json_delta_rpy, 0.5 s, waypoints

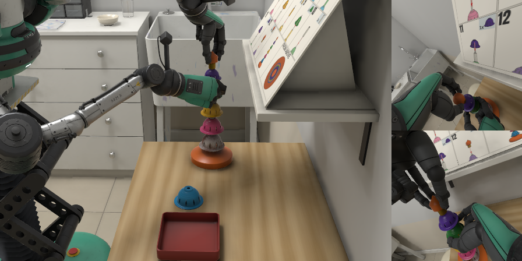R 586 2 211, 23 81 -54, 96 -26 1, 23, tips 16 20 125, 16 71 126, 6 45 63, -10 43 56, -22 42 51. L 587 6 306, 1 0 -100, -46 -89 0, 21, tips 14 -27 124, 24 -63 125, 7 -64 125, -10 -42 56, -22 -42 51. Base. Camera 590 -1102 653, -4 89 -45, 100 4 -1

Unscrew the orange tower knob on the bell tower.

{"right": {"position": {"x": 0.3, "y": 0.4, "z": -6.3}, "rotation": {"roll": -0.3, "pitch": 0.5, "yaw": 0.0}, "grip": 0.09, "thumb": {"thumb_x": -1.9, "thumb_y": 20.9, "thumb_z": -4.4}, "index": {"index_x": 1.7, "index_y": -20.6, "index_z": -6.4}, "middle": {"middle_x": 0.0, "middle_y": 0.0, "middle_z": -0.1}, "ring": {"ring_x": -0.1, "ring_y": 0.3, "ring_z": -0.3}, "little": {"little_x": 0.4, "little_y": 0.0, "little_z": 0.2}}, "left": {"position": {"x": 0.0, "y": 0.3, "z": -2.3}, "rotation": {"roll": 0.4, "pitch": 0.3, "yaw": 18.2}, "grip": 0.27, "thumb": {"thumb_x": 0.2, "thumb_y": 2.6, "thumb_z": 0.2}, "index": {"index_x": 0.2, "index_y": -1.9, "index_z": 0.1}, "middle": {"middle_x": -0.2, "middle_y": -2.7, "middle_z": 0.2}, "ring": {"ring_x": -0.5, "ring_y": 0.6, "ring_z": 0.7}, "little": {"little_x": 0.5, "little_y": 0.4, "little_z": 0.3}}, "base": {"forward": 0.0, "left": 0.1, "turn_left": 0.0}}
